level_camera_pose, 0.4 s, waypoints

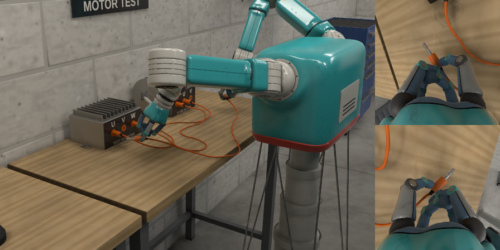R 174 530 1826, -19 86 47, 90 -4 43, 11, tips 0 -18 120, -12 0 96, 0 7 116, 17 0 76. L -141 529 1354, -50 87 -2, 2 4 100, 11, tips 0 12 117, -12 0 96, 0 -12 120, 17 0 76. Base. Camera 600, 0 34 94, 100 -1 0
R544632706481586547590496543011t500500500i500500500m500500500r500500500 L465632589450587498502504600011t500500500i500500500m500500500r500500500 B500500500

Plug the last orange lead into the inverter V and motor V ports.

R533634708467586539574498567000t500508496i493500487m500487490r500500503 L466633602452586514530501595000t500490493i494500488m500515491r500500504
